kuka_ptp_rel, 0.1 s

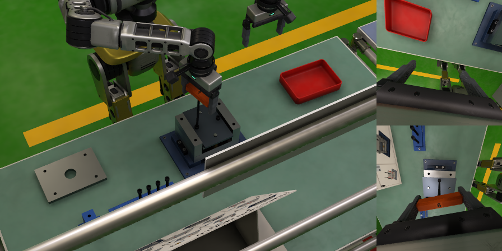R joints 122 20 -112 79 -59 88 132, 488 -95 1162, 0 0 -100, -99 -17 0, 89. L joints 125 56 -108 117 -68 91 -128, 370 221 1134, 0 0 -100, -11 -99 0, 110. Torso joints 475. Base. Camera 1295 -699 2374, -49 35 -80, 56 83 2

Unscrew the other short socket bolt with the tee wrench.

R: PTP_REL {A1 -0.06, A2 -0.05, A3 -0.21, A4 0.18, A5 -0.03, A6 -0.34, A7 1.46}
R: GRIP(79.4)
